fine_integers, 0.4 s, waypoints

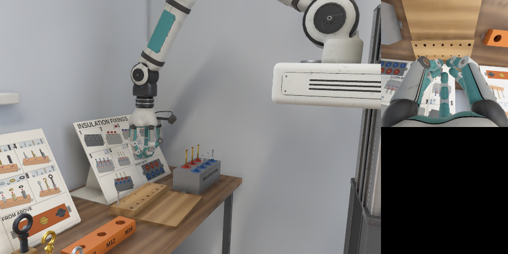R 588 -53 183, 0 -1 -100, 81 59 0, 20, tips 0 -18 147, 17 -6 146, 11 15 147, -11 14 147, -17 -5 147. Base. Camera 99 858 432, 34 -93 -15, -94 -35 3
58776,-5325,18260,14281,27936,-66,1979,0,-1757,14690,1749,-574,14643,1075,1463,14677,-1062,1449,14702,-1717,-532,14658,0,0,0

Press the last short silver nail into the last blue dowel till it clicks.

62633,3184,17085,14178,28036,41,2005,0,-1754,14693,1735,-579,14645,1107,1373,14594,-1046,1444,14704,-1703,-538,14660,2,3,-2
